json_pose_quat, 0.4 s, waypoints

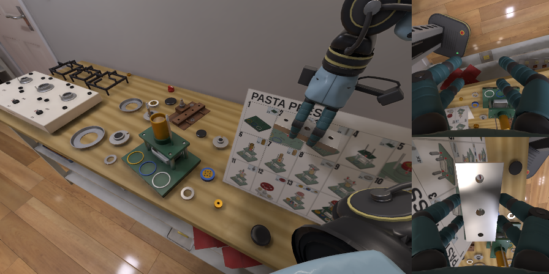R 266 -369 292, 0 0 -100, -41 91 0, 47, tips 18 -32 130, 19 31 131, -19 31 131, -19 -32 131. L 302 239 316, 0 0 -100, 94 33 0, 49, tips 19 33 131, 19 -33 131, -19 -33 131, -19 33 131. Base. Head -29 46. Camera 121 -41 559, 61 -33 -72, -48 -88 0
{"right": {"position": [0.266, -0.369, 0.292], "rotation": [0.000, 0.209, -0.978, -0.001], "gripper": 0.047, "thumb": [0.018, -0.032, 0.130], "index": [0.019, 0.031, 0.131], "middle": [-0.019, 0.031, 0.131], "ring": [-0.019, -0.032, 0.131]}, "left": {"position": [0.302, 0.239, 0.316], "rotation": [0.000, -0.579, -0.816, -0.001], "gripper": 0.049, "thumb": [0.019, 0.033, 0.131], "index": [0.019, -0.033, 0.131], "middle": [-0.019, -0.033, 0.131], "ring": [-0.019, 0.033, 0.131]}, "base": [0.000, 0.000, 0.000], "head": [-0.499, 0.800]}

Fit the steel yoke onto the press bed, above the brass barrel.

{"right": {"position": [0.267, -0.367, 0.294], "rotation": [0.001, 0.214, -0.977, -0.001], "gripper": 0.032, "thumb": [0.018, -0.021, 0.128], "index": [0.019, 0.014, 0.127], "middle": [-0.019, 0.014, 0.127], "ring": [-0.019, -0.014, 0.127]}, "left": {"position": [0.303, 0.240, 0.316], "rotation": [0.001, -0.574, -0.819, 0.000], "gripper": 0.050}, "base": [0.085, 0.083, 0.000], "head": [-0.497, 0.800]}
